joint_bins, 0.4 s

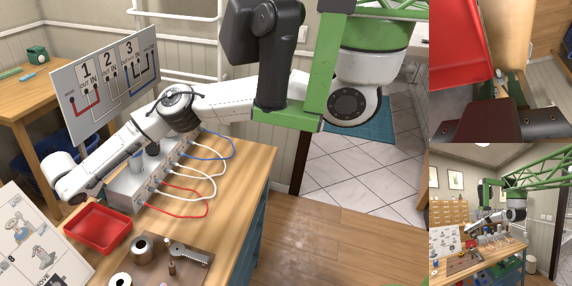R joints 1 77 -119 52 76 -82 -30, 965 88 21, 7 -50 -87, 100 0 7, 26. Torso joints 453. Base. Camera 371 591 712, 31 -75 -58, -93 -37 0

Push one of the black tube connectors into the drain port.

127 128 128 127 128 128 127 1 128 128 128 128
